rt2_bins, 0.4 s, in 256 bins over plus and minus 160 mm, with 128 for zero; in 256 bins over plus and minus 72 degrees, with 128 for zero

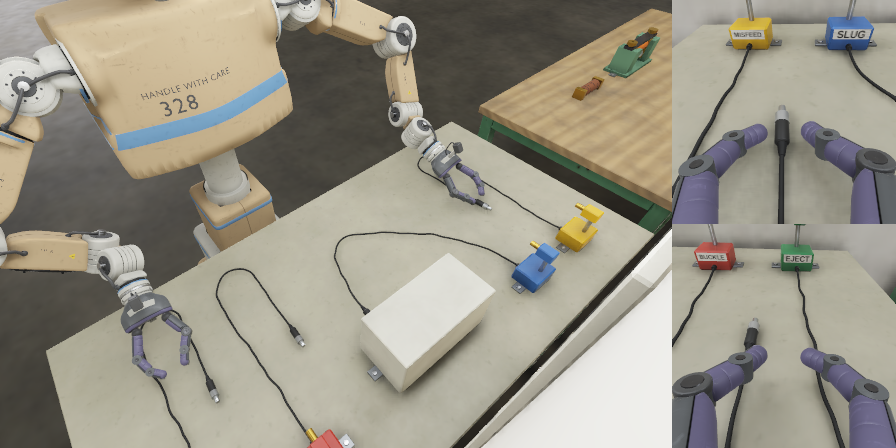R 410 -323 51, 91 -5 -42, -6 -100 0, 28, tips 0 -22 146, 0 22 146. L 473 509 28, 90 10 -42, 11 -99 0, 28, tips 0 23 146, 0 -22 146. Base. Camera 848 -227 775, -54 38 -75, 61 79 -4

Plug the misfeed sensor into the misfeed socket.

0 128 128 128 128 128 128 198 128 128 128 128 128 128 136 130 115 128 128 128 199 128 128 128 128 128 128 128 128 128
